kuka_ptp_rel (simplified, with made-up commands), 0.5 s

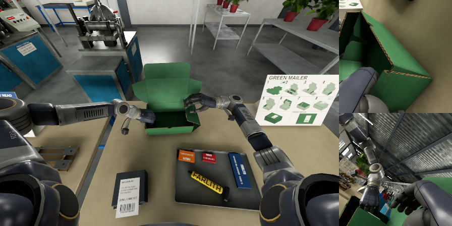R joints 42 52 -61 56 134 -86 -92, 521 -108 919, -1 81 -59, -1 59 81, 39, tips 15 22 124, 21 75 125, 4 76 125, -12 78 122, -27 79 109. L joints 44 89 -117 91 106 -27 -63, 515 129 799, 36 9 -93, -1 100 9, 4, tips 14 -33 123, 19 -51 124, 4 -51 124, -12 -52 120, -28 -51 109. Torso joints 519. Base. Head 0 50. Camera 110 0 1376, 64 0 -77, 0 -100 0

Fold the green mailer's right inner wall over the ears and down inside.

R: PTP_REL {A1 1.23, A2 2.68, A3 -2.40, A4 4.19, A5 -5.64, A6 2.92, A7 4.24}
R: GRIP(20.5)
R: SET_thumb({thumb_x 2.0, thumb_y 22.5, thumb_z -4.1})
R: SET_index({index_x 0.0, index_y -9.8, index_z -1.6})
R: SET_middle({middle_x 0.0, middle_y -5.5, middle_z -1.6})
R: SET_ring({ring_x 0.0, ring_y -4.9, ring_z 0.0})
R: SET_little({little_x 0.0, little_y -4.5, little_z 0.0})
L: PTP_REL {A1 0.05, A2 0.05, A3 -0.01, A4 0.10, A5 -0.03, A6 0.04, A7 0.05}
L: GRIP(0.0)
L: SET_thumb({thumb_x 1.2, thumb_y 0.8, thumb_z 0.0})
L: SET_index({index_x 0.1, index_y 1.0, index_z -0.6})
